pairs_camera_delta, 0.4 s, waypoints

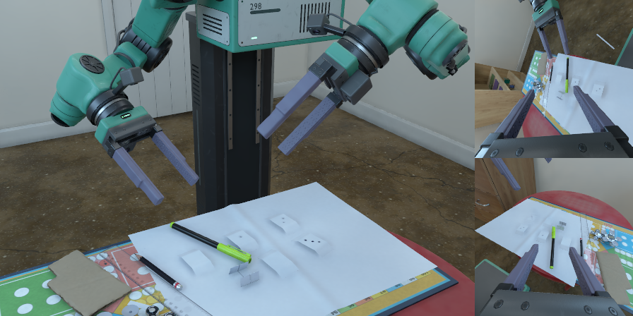R -95 41 716, 65 73 -21, -61 34 -71, 63. L 56 -28 649, -69 72 10, 37 23 90, 80. Camera 430, 0 -90 -43

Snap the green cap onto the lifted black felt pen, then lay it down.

R: position x=-5 y=-7 z=+1 rotation rx=-0.2 ry=-0.1 rz=-0.5 grip=+17 | L: position x=+0 y=+0 z=+0 rotation rx=+0.0 ry=+0.0 rz=+0.0
